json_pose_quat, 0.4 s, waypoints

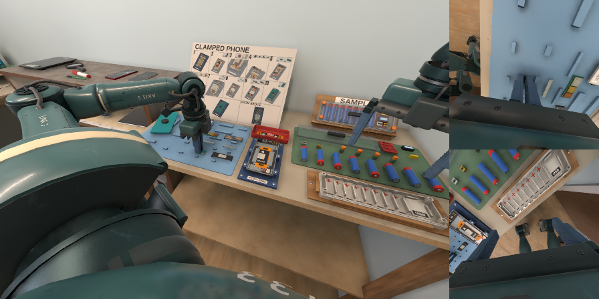R 479 38 175, 0 0 -100, 0 -100 0, 110. L 322 455 17, 1 0 -100, 88 48 0, 6. Base. Head 48 40. Camera 86 63 389, 51 57 -64, 74 -67 0
{"right": {"position": [0.479, 0.038, 0.175], "rotation": [0.000, -1.000, 0.000, 0.000], "gripper": 0.110}, "left": {"position": [0.322, 0.455, 0.017], "rotation": [0.002, 0.510, 0.860, 0.001], "gripper": 0.006}, "base": [0.000, 0.000, 0.000], "head": [0.839, 0.699]}

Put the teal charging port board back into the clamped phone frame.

{"left": {"position": [0.325, 0.449, 0.041], "rotation": [0.003, 0.510, 0.860, 0.001], "gripper": 0.000}}
